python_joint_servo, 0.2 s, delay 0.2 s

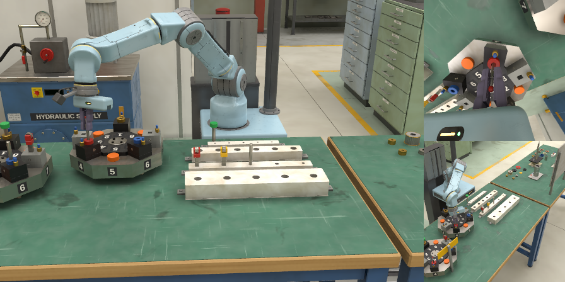R joints 26 48 -39 65 13 80 118, 541 -450 160, 17 -7 -98, -41 -91 0, 7. Torso joints 482. Base. Camera 1800 -152 655, -91 5 -40, 5 100 0
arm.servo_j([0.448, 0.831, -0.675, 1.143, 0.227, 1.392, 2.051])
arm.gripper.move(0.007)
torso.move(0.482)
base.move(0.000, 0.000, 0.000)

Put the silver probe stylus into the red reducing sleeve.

arm.servo_j([0.446, 0.839, -0.672, 1.163, 0.246, 1.361, 2.052])
arm.gripper.move(0.000)
